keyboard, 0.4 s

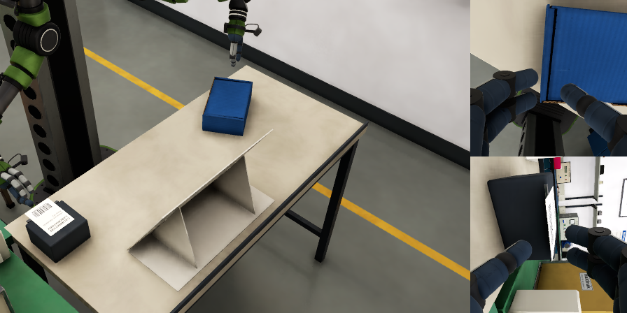R -513 1134 987, 77 9 -63, 7 -100 -6, 30, tips 0 -24 146, 12 23 147, -12 23 147. L 53 1054 1590, -1 100 -4, -15 -5 -99, 20, tips 0 19 145, 12 -18 147, -12 -18 147. Base. Camera 2012, 4 69 72, 100 -5 0

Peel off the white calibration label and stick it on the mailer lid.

R> d24 f3 s19 x1
